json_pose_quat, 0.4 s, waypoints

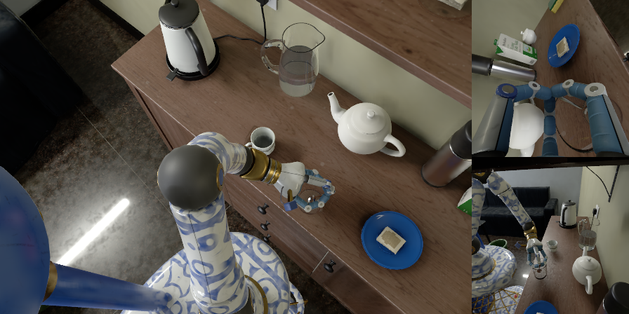R 413 0 113, 43 -80 -42, -20 38 -91, 1, tips 0 -6 131, 9 4 132, -9 4 133. Camera 108 -91 1022, 23 34 -91, 68 -72 -10
{"arm": {"position": [0.413, 0.000, 0.113], "rotation": [0.133, -0.206, 0.819, -0.520], "gripper": 0.001, "thumb": [0.000, -0.006, 0.131], "index": [0.009, 0.004, 0.132], "middle": [-0.009, 0.004, 0.133]}}

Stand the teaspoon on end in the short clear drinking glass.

{"arm": {"position": [0.413, 0.000, 0.116], "rotation": [0.133, -0.206, 0.819, -0.519], "gripper": 0.051, "thumb": [0.000, -0.034, 0.143], "index": [0.033, 0.019, 0.143], "middle": [-0.033, 0.019, 0.143]}}
